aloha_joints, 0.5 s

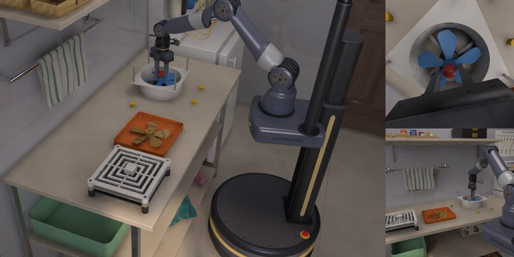R joints 21 57 57 1 66 100, 604 -209 94, 0 1 -100, -85 53 0, 42. Torso joints 501. Base. Camera 402 1614 1087, 1 -81 -58, -100 -6 7
[0.373, 0.988, 1.000, 0.013, 1.155, 1.754, 0.38, 0.501, 0.000, 0.000, 0.000]

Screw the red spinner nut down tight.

[0.372, 0.988, 1.001, 0.011, 1.155, 0.642, 0.38, 0.501, 0.000, 0.000, 0.000]
